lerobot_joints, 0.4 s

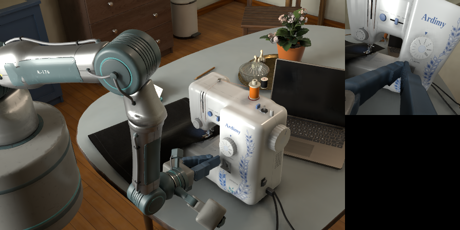R joints 71 72 114 116 84 -6, 406 -400 880, 98 -10 -16, -10 -99 0, 0. Torso joints 286. Base. Camera -312 -979 1683, 58 59 -57, 68 -73 -7
{"j1.pos": 70.6, "j2.pos": 72.2, "j3.pos": 114.4, "j4.pos": 116.0, "j5.pos": 83.7, "j6.pos": -6.5, "grip.pos": 0, "t1.pos": 286.0, "forward.pos": 0.0, "left.pos": 0.0, "turn_left.pos": 0.0}

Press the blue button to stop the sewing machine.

{"j1.pos": 61.0, "j2.pos": 63.5, "j3.pos": 128.9, "j4.pos": 125.7, "j5.pos": 88.0, "j6.pos": -10.6, "grip.pos": 0, "t1.pos": 286.2, "forward.pos": 0.0, "left.pos": 0.0, "turn_left.pos": 0.0}
